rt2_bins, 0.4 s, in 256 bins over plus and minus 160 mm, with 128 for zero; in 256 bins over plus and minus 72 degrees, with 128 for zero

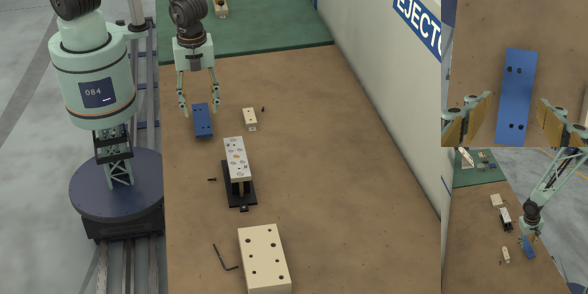R 534 328 940, 0 0 -100, 14 99 0, 76. Base. Camera 1993 101 1944, -77 15 -62, 25 97 -7

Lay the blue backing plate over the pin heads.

0 126 129 112 128 128 128 145 128 128 128
